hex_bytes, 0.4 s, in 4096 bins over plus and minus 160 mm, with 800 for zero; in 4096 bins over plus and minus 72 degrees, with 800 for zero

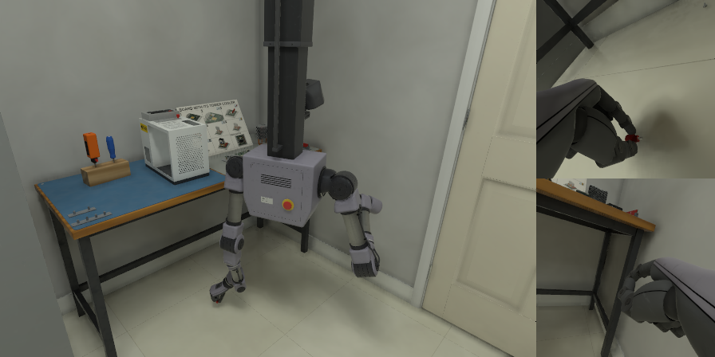R 372 801 1532, -49 79 37, -10 -47 88, 0, tips 33 78 95, 26 110 121, 5 40 64, -11 38 58, -27 36 55. L -268 1319 1422, -5 100 1, 100 5 1, 1, tips 13 -34 125, 21 -55 125, 5 -45 63, -12 -42 56, -28 -40 51. Base. Camera 1353, 0 38 92, 100 -1 0

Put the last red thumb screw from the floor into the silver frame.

800800800800800800FFF80080080080080080080080080080080080080080080072079F6F58147BB804FFF80080D80C800800800800800800800800800800800800800800800
